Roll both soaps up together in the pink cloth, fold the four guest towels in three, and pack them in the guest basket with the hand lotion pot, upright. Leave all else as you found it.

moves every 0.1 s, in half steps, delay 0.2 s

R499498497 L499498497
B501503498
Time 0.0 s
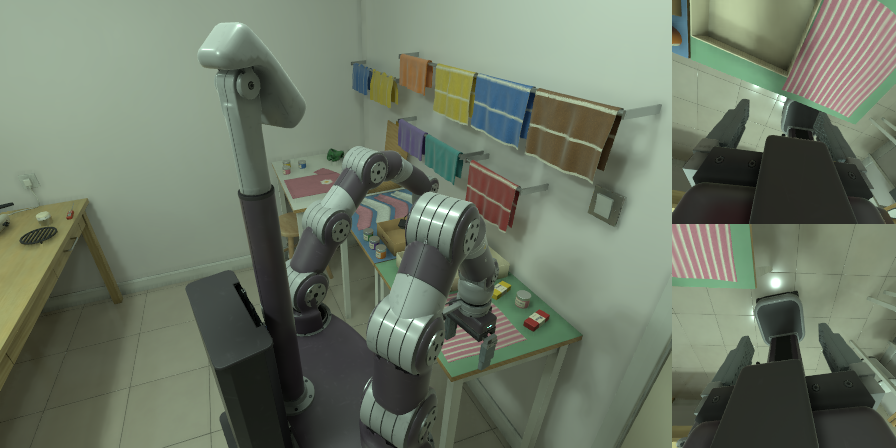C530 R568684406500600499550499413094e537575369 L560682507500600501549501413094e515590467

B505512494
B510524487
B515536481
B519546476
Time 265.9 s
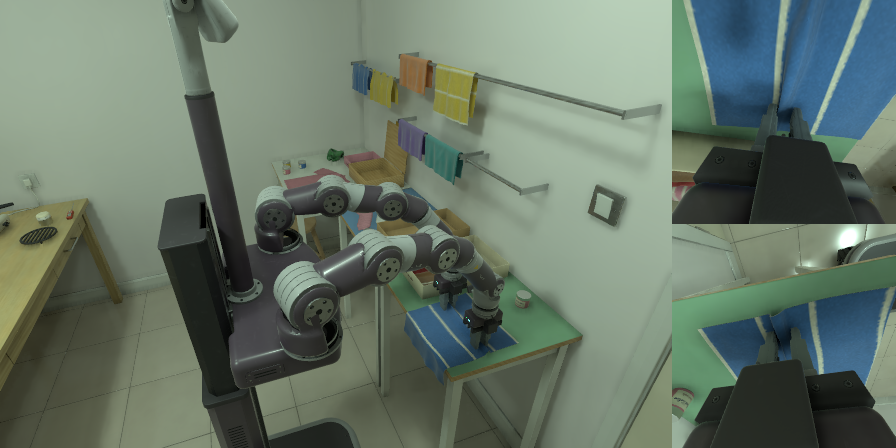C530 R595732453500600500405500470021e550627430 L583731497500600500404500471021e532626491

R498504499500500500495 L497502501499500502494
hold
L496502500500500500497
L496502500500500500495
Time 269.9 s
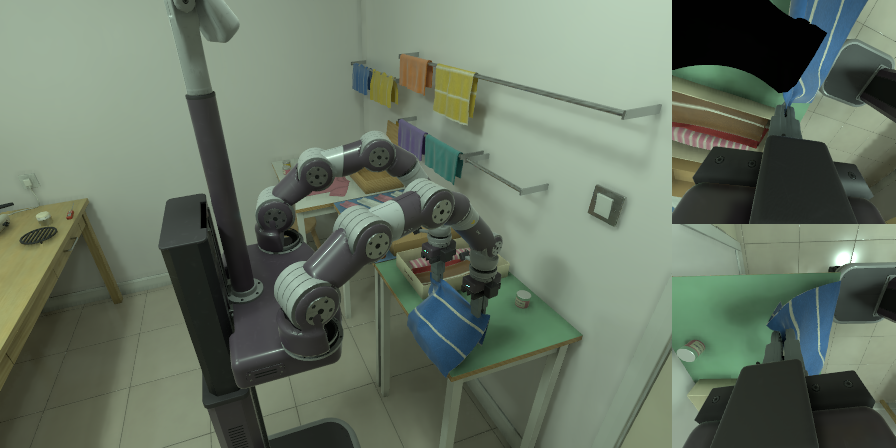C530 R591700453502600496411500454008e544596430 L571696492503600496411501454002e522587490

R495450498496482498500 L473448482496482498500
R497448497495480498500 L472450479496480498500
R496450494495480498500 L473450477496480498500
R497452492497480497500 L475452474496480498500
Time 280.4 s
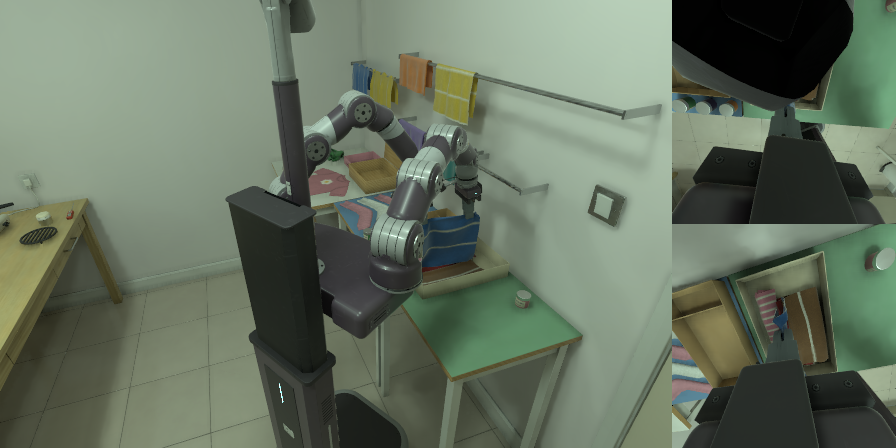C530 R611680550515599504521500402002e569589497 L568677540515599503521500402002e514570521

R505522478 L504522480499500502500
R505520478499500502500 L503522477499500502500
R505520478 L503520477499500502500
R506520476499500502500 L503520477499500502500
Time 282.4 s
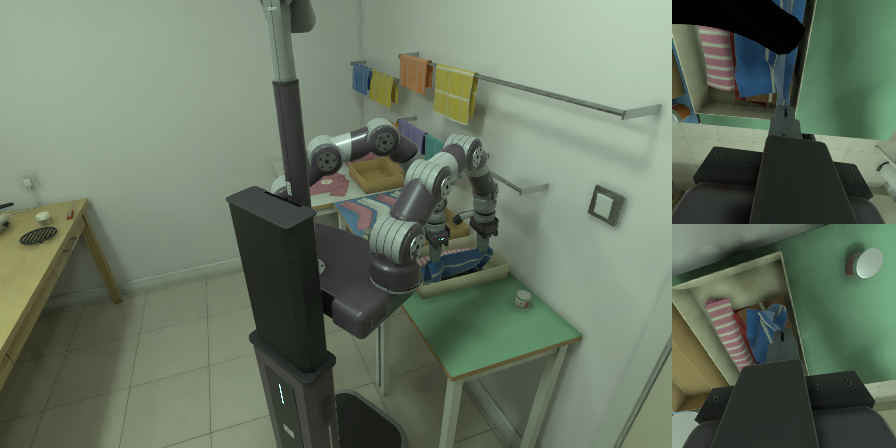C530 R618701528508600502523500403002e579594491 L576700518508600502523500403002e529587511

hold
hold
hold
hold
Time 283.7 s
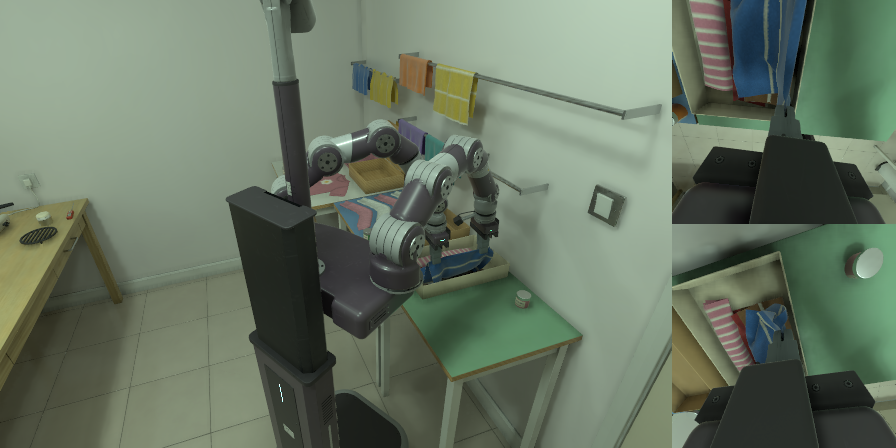C530 R618701529508600502523500403002e579595491 L576700519508600502523500403002e529588511

R490472522502500496500 L489472521
R490472522 L490474522
R490472522 L490474522
R492472523499500497500 L490472522499500502500
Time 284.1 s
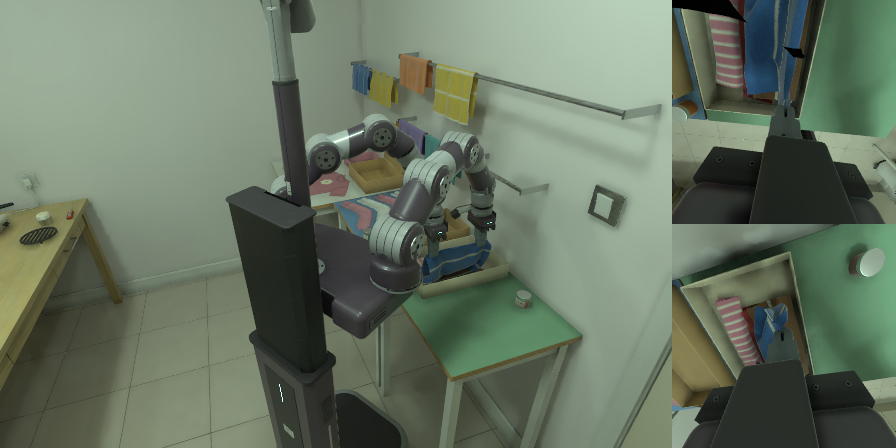C530 R616695533510599503523500403002e576592492 L574694523507600502523500403002e526583514

R492472523500498496500 L490472522
R490472522 L489474519
R490472522 L489474519
R490472522501500498500 L489472519
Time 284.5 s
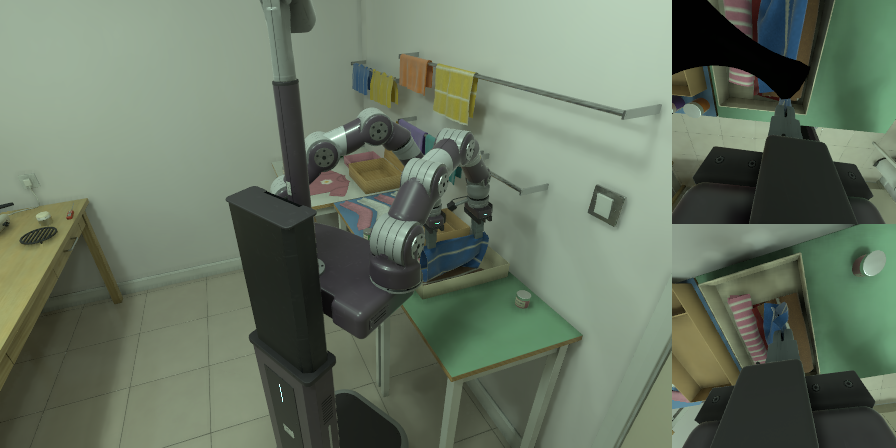C530 R615690538512599503523500403002e573590493 L572689528507600501523500403002e523580516

R491472520502500496500 L491472520
R491472520 L491472520499498502500
R491472520501498498500 L489474519
R490472522502498496500 L491474520
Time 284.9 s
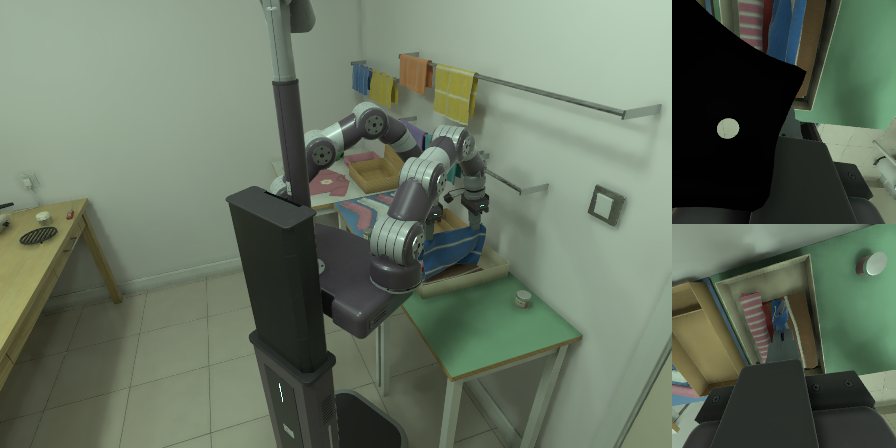C530 R614685542513599503523500403002e572588494 L571684532507600501524500403002e521577518

R491472520 L491472520
R491472520 L489472519
R491472520501500498500 L489472519
R491470520 L491472520
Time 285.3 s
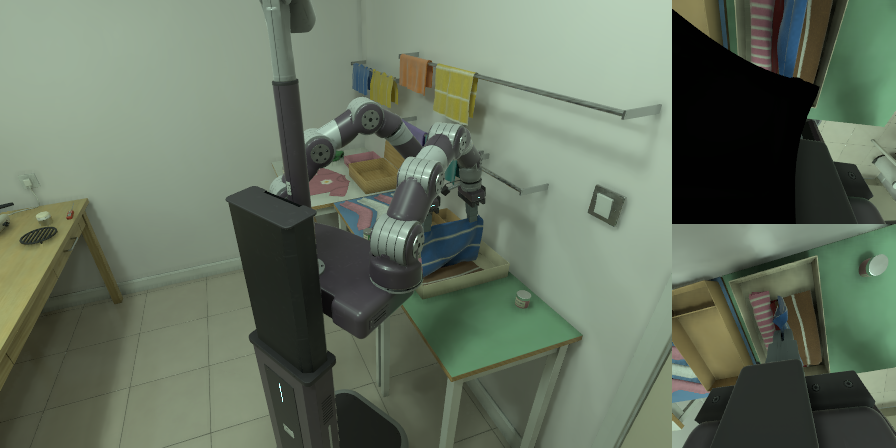C530 R612678548515599504524500403002e569587495 L569678537506600501524499403002e517573520

R492470518501500498500 L492472518
R492472518501500498500 L490472518
R492470518500500496500 L490472518
R490470518 L490474518
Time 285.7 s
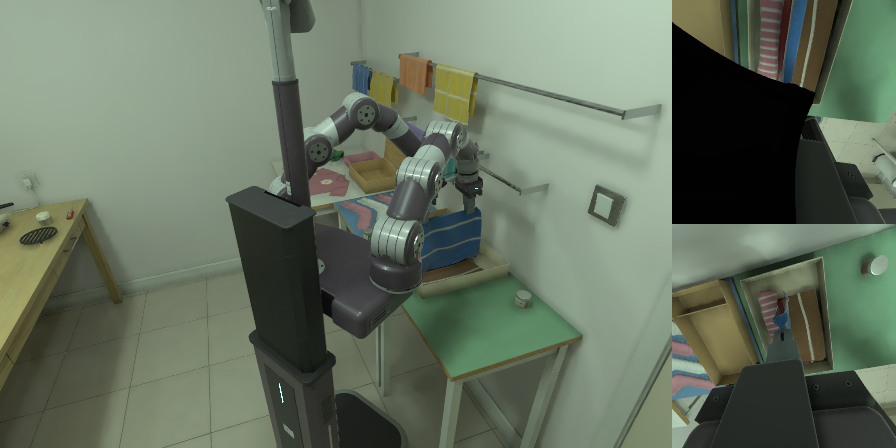C530 R611673551516599504524500403002e567586496 L568673541506600501524499403002e515571521

R491474516 L491476516
R492478514 L492478514
R495482511501498498500e499492506 L495482511e497500503
R496486505e500494504 L496488505e497496503
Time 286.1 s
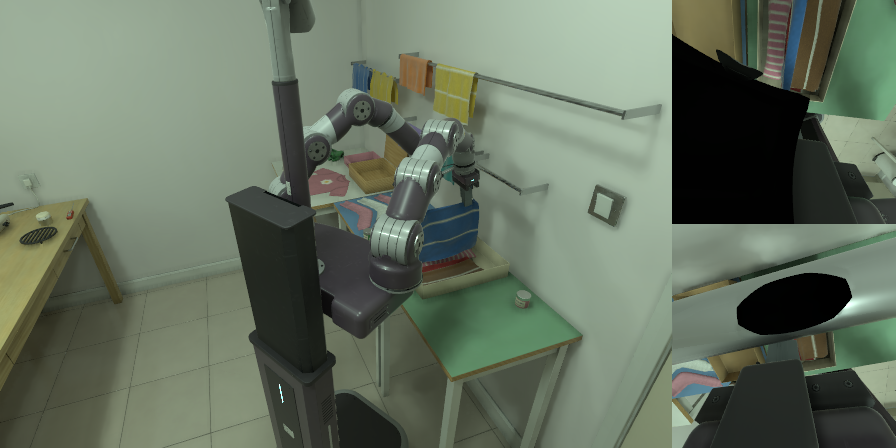C530 R609668555518598504524500403002e566585497 L566668545506600501524500403002e512568523

L497494501
hold
L498496499
R498498499 L498498499501500498500
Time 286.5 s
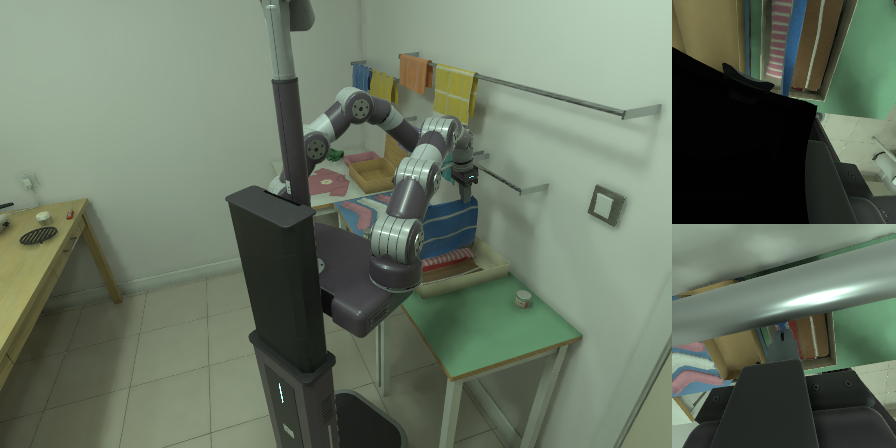C530 R609666557518598504525500403002e565584498 L566666546506600501524500403002e511567523

hold
hold
hold
hold
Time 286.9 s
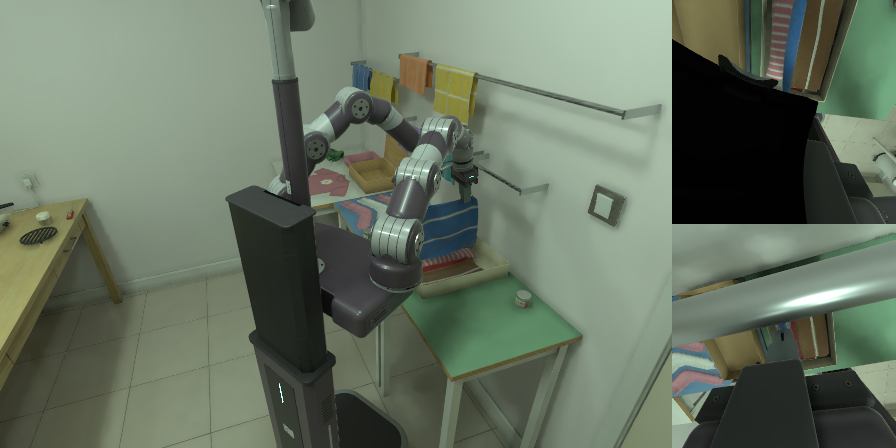C530 R609666557518598504525500403002e565584498 L566666546507600501524500403002e511567523

R499498497
L499498497
R499498497
hold
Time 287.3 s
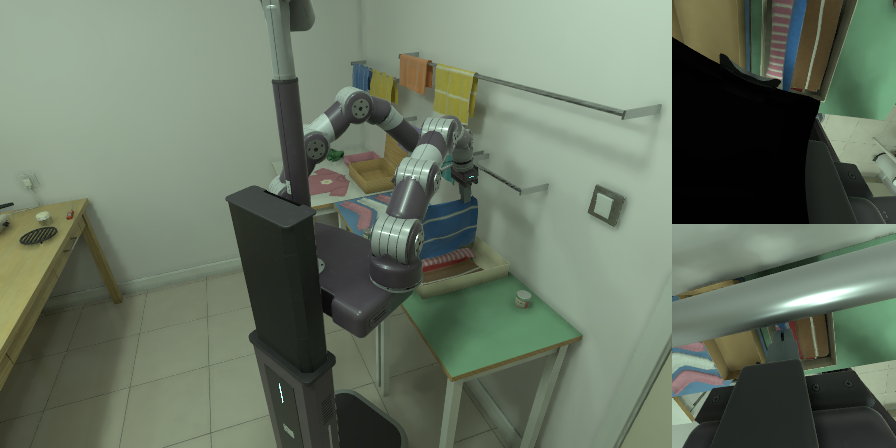C530 R609666557518598504525500403002e565584498 L566666546507600501524500403002e511567523

hold
hold
hold
hold
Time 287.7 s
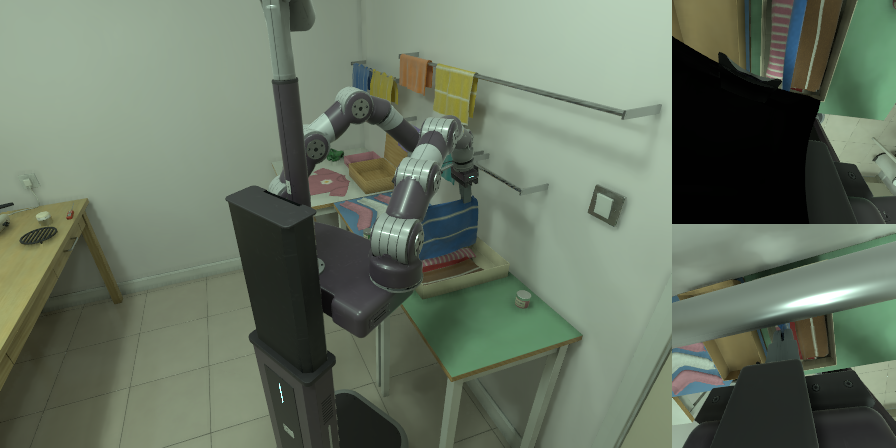C530 R609666557518598504525500403002e565584498 L566666546507600501524500403002e511567523

hold
hold
hold
hold
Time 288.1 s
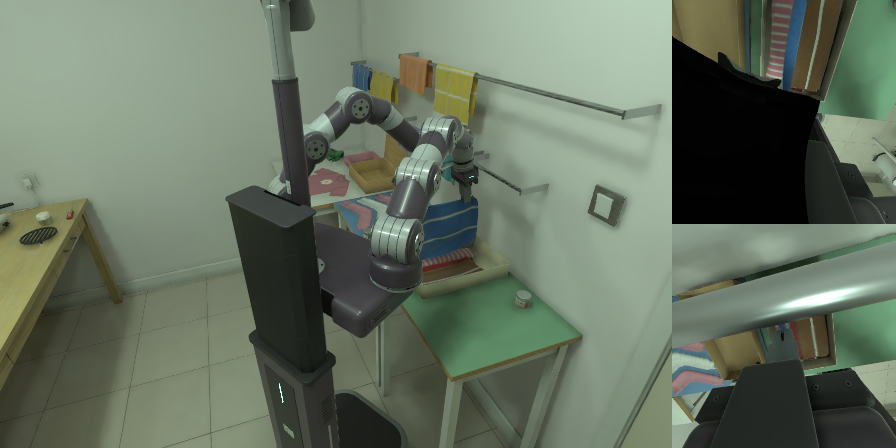C530 R609666557518598504525500403002e565584498 L566666546507600501524500403002e511567523

hold
hold
R496498498502500501500 L495498498
R493500497 L493498497
R489504495 L490500493
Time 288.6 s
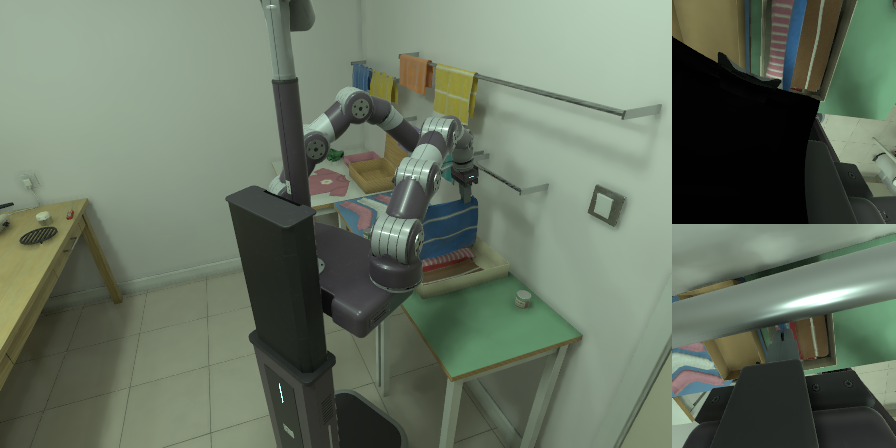C530 R609666557518598504525500403002e565584498 L566666546507600501524500403002e511567523

R485506494499500502500 L486502492499498502500
R487508494 L488506493
R490510493 L490508493
R495514491499500502500 L495510491
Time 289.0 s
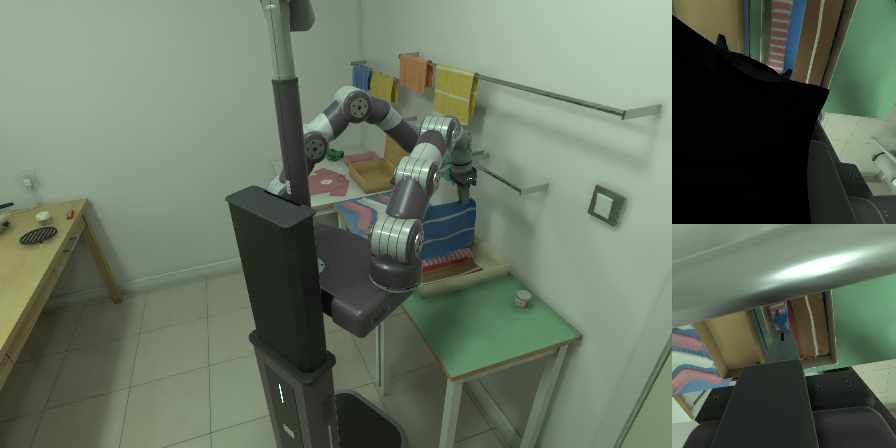C530 R607667556517598505525500403002e564583498 L564666545506600501525500403002e510566523

R499516488 L498512490
R502516486 L499514487
R503514484501500503500 L501514483
R504512482 L504514480
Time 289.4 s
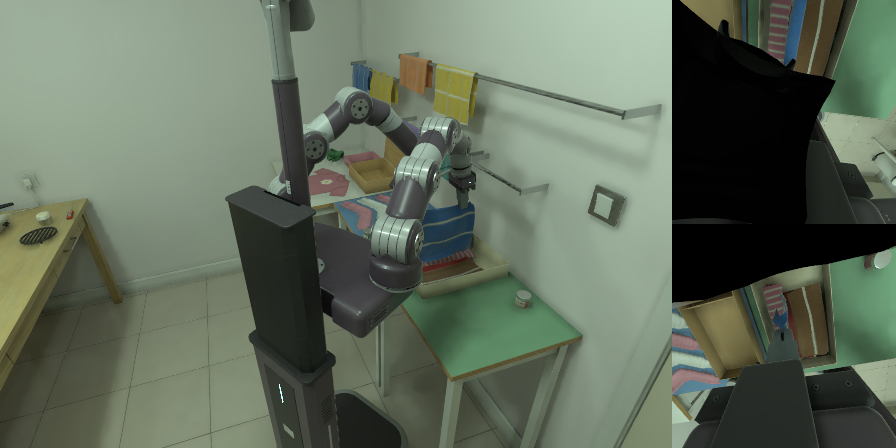C530 R606671554516599504525500403002e564583498 L563669543506600501525500403002e510567522

R505512478 L505514478
R506512476 L505512478499500502500
R506514476499500502500 L505512478
R508514477 L506514476
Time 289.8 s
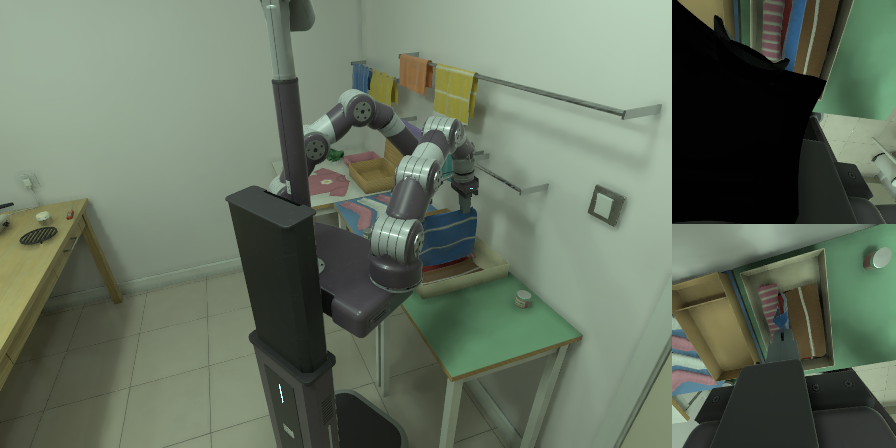C530 R607674550515599505524501403002e566583496 L565672539506600501525500403002e512568521

R507518475499500502500 L507518475
R507518475499500502500 L507518475
R508518477499500502500 L508518477
R508518477499500502500 L508518477
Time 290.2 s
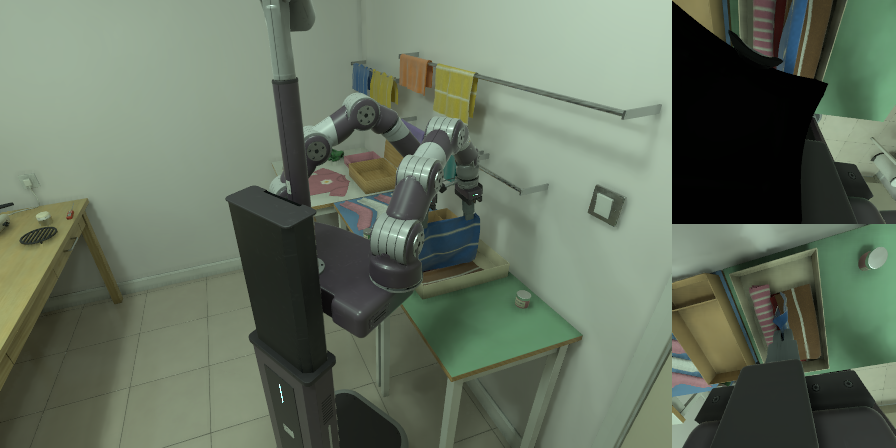C530 R609678545513599504524501403002e568583494 L567677534505600501525500403002e516571518

R508518477499500502500 L508518477
R508520477499500502500 L506520476
R507520479499500502500e515504500 L505520478e506510496
R507520479499500502500e510504502 L507520479e515516491
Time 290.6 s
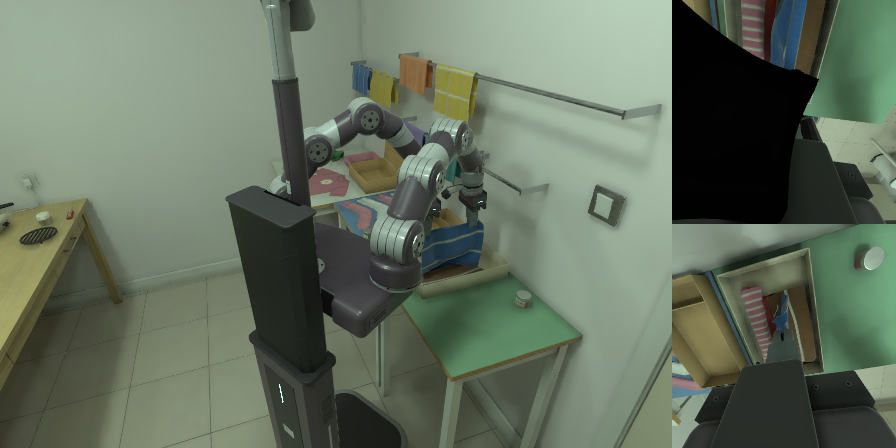C530 R611682541512599504524501403002e570584493 L569680530505600501525500403002e518573517

R507520479e514508498 L507520479
R507522479e513512495 L506522481
R509518480499500502500e513512495 L506522481
R507520479e515512496 L505522478500502500500
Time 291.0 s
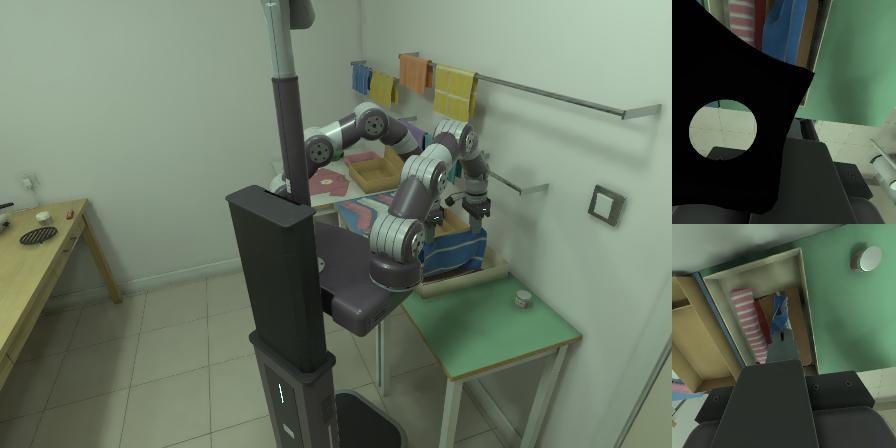C530 R613687536510599503524501403002e573585493 L571685525505600501525500403002e521576515

R507520479499502502500e514512498 L506520481
R506522481e514514498 L505522483
R507524484e512518499 L505524485500500500500
R507524484500500500500e513518499 L505526485
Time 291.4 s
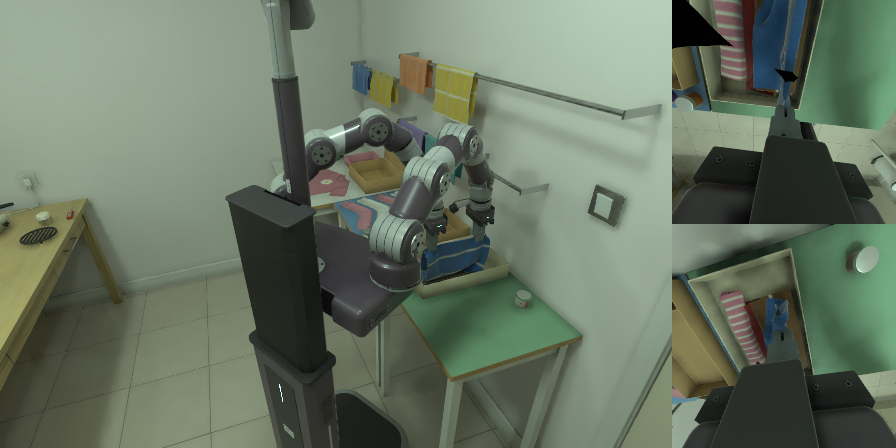C530 R615692532508600503523500403002e576587492 L573690521505600501524500403002e524580513

R506522485499502502500e513518499 L504526486499502502500
R505520489e513518501 L503524488
R504520491e510518502 L501522492
R502514495500500500500e507512499 L500516496
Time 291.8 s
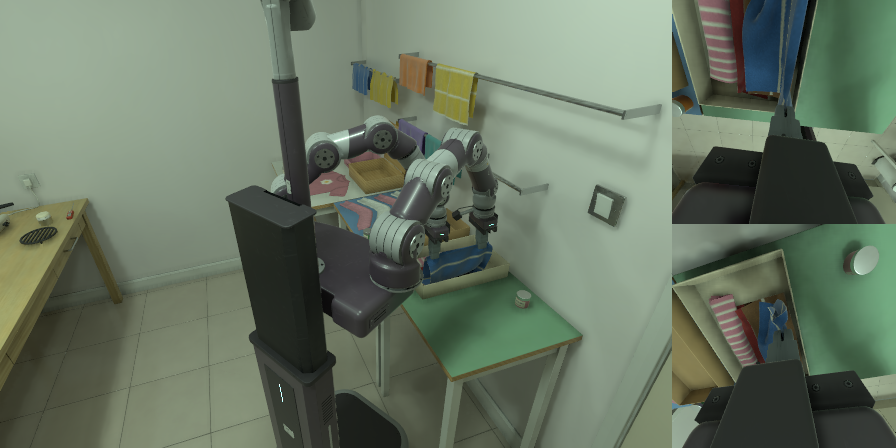C530 R617697529507600502523500403002e578590491 L574696518503600501523500403002e527585511

R499508497e505512502 L499510497
R498502499e504506502 L496504498
Re503502499
hold
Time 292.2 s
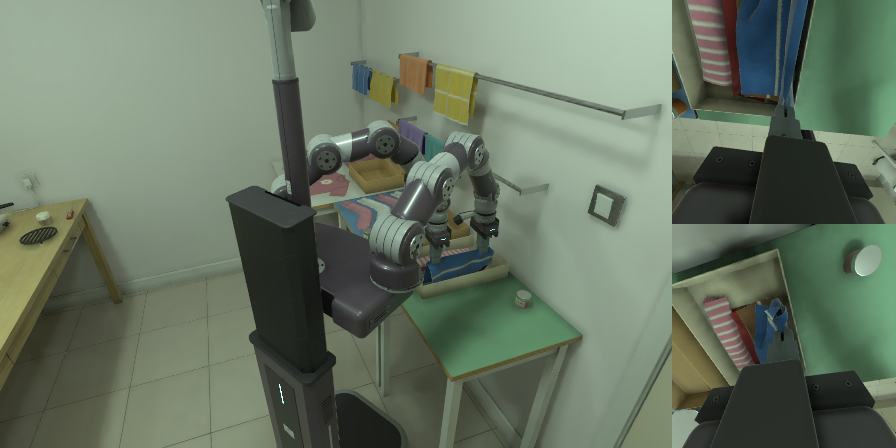C530 R618701528507600502523500403002e580593491 L575700517504600501523500403002e529588511

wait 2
R496492505 L496492505502500501500
R493488510502500501500 L493486510
R491480516504498502500 L491480516503500503500
R489476519503498503500 L489476521505500504500
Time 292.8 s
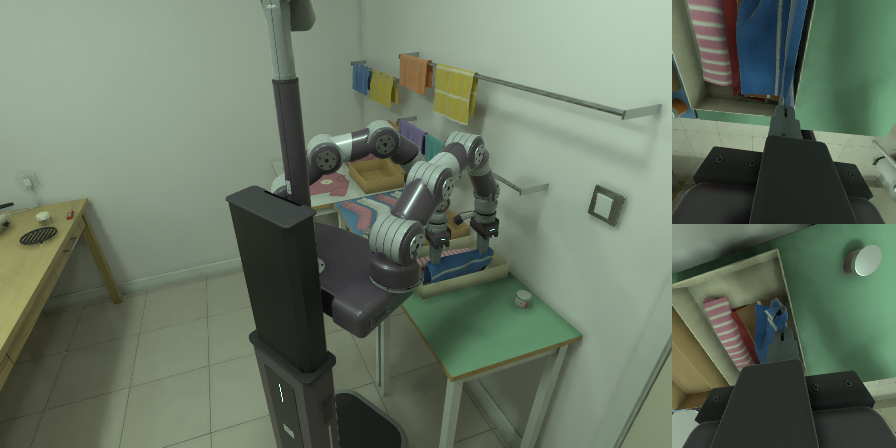C530 R617700528507600502523500403002e580592491 L575699518504600501523500403002e528588511

R490474524503500503500 L489472521505500502500
R490474524505500504500 L489470521505500502500
R490472522505498502500 L490470522
R489472521505498502500 L490472522505500504500
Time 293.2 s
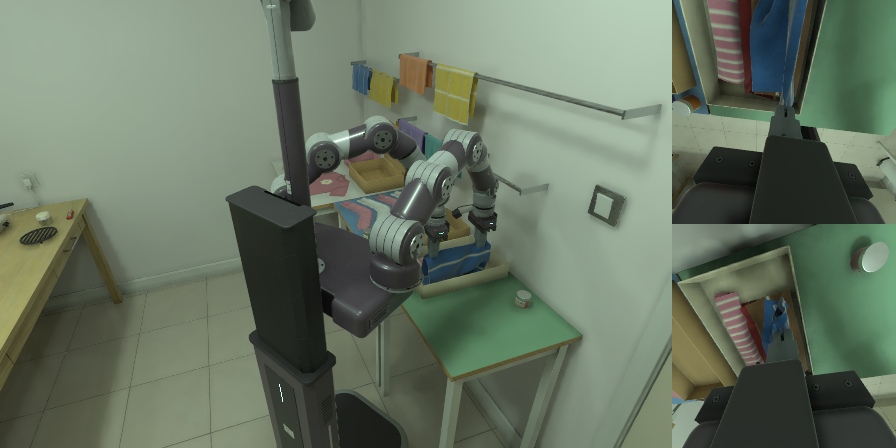C530 R616696532505600504523503403002e578591492 L573695522502600504523503403002e527585512

R488472523505500502500 L489472521505500504500
R488472523505500502500 L489470521505498502500
R489472521505500502500 L489470521507498503500
R489472521505500502500 L489472521507498503500
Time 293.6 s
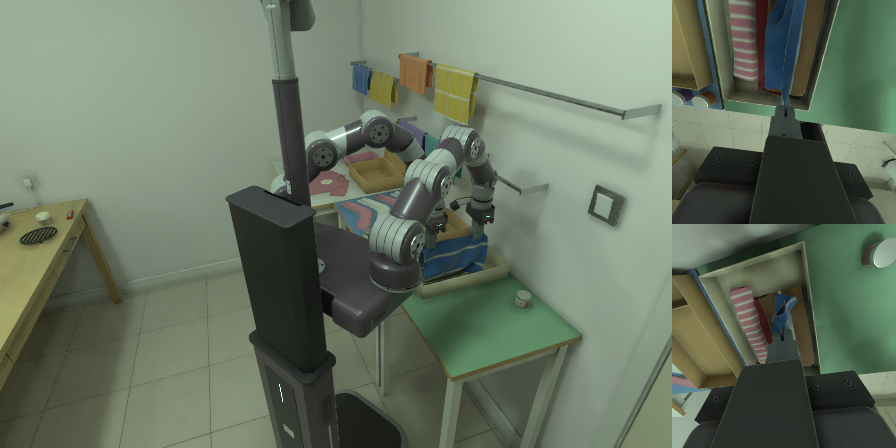C530 R614690538503600508523507403002e576588492 L571688527500600507523507403002e523580514

R490472522507498503500 L490472522507500503500
R490472522507498503500 L489470521507500503500
R490472522507498503500 L489470519507498503500
R489470521505500502500 L489470519505498502500
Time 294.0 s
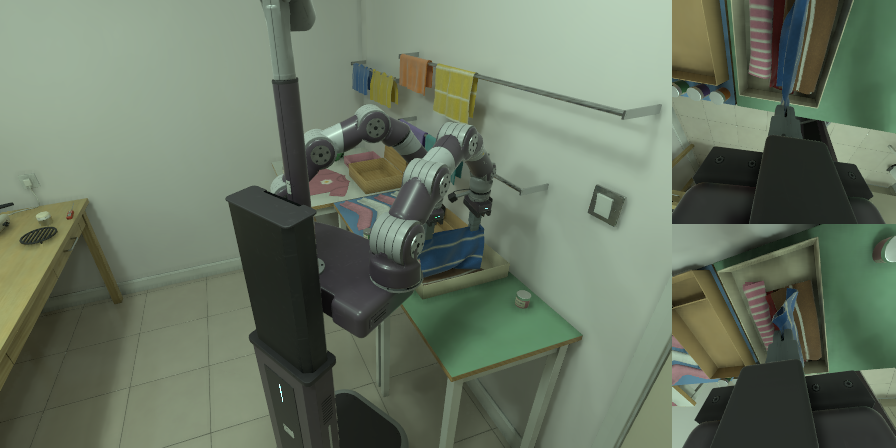C530 R612685542501599512524511404002e575586492 L570683531498599512524512404002e522577514

R489470521505500502500 L489470521505500502500
R489470521505500502500 L489470521507500503500
R489472519507498503500 L489470519507500503500
R492470518 L492470518505500502500
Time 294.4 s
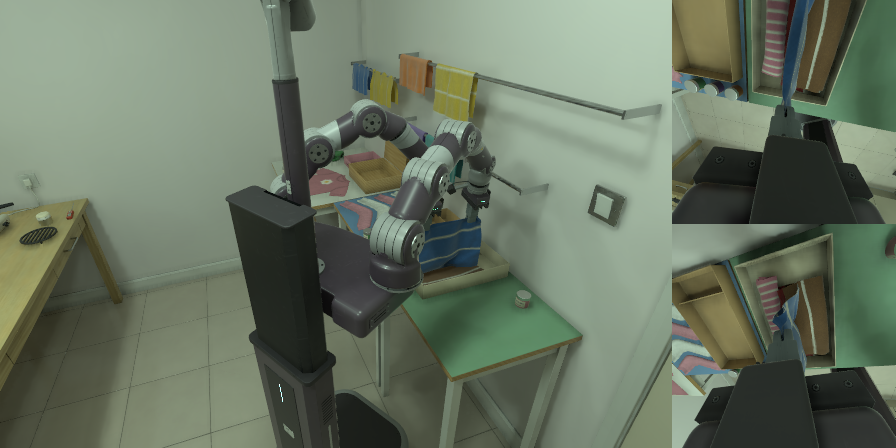C530 R610679546499599516524516404002e574584492 L568677536496599516524516404002e519574515

R492470518505500502500 L492468518505500502500
R489470519506500501500 L492470518506500501500
R491472516506500501500 L490472518506500501500
R492476514505500502500 L492474514
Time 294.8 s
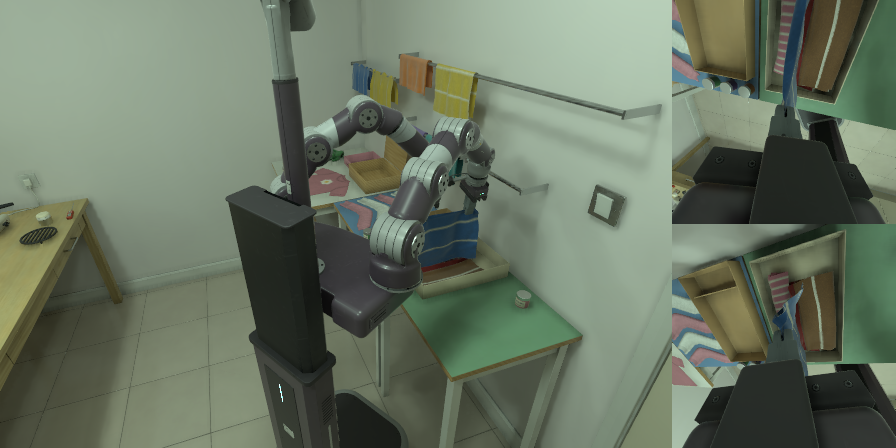C530 R609673551497598520524520405002e572582492 L566670540494598520524521405002e517571515

R493482510 L493480510504500502500
R495488507 L495488507
R497492503 L497492503
hold
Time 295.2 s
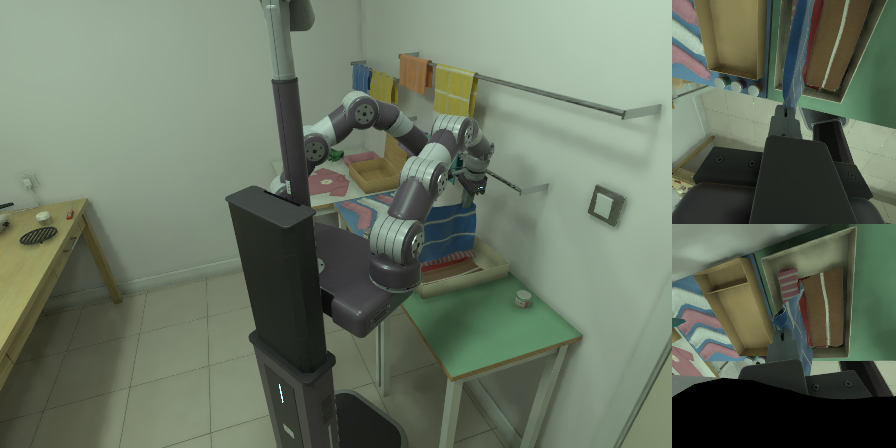C530 R607668554496597524524524406002e571581492 L565665543494597523523524406002e514568516

hold
hold
hold
hold
